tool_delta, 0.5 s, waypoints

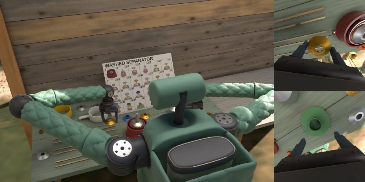R 355 1083 1371, -1 100 0, 100 1 2, 97. L -192 1043 1286, 2 100 -8, 99 -3 -12, 77. Base. Camera 1199, -1 54 84, 100 2 0

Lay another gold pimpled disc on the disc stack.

R516673557500500500500 L555656440503509494490 B500500500
